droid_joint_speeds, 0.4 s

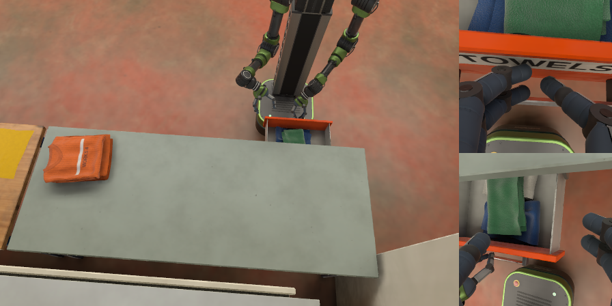R joints 26 1 107 69 -107 69, 516 -239 943, 46 37 -81, 19 -93 -32, 90, tips 0 -54 146, 12 53 147, -12 53 147. L joints -34 -14 90 34 -31 88, 431 3 730, 58 0 -82, 0 -100 0, 9, tips 0 14 146, 12 -12 147, -12 -12 146. Torso joints 663. Base. Camera 1562 -396 2599, -40 -2 -91, -8 100 2

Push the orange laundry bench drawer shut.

[0.00, 0.00, 0.00, 0.00, 0.00, 0.00, 0.29, 0.000, 0.000, 0.000, 0.000, 0.000, 0.000, 0.000, 0.000, 0.000, 0.14, 0.17, -0.16, 0.14, -0.10, -0.18, 0.92, 0.000, 0.000, 0.000, 0.000, 0.000, 0.000, 0.000, 0.000, 0.000, 0.000, 0.000, 0.000, 0.000]
